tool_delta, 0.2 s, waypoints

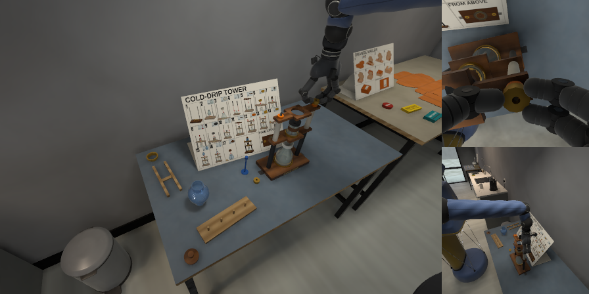R 388 440 736, 3 100 -1, 98 -3 21, 18, tips 0 -23 159, 15 18 160, -15 19 161. Base. Head -10 43. Camera 774, 0 69 73, 100 0 0

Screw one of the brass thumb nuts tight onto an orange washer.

R500500500503500521485t500503499i500496498m500496498 B500500500 E499500
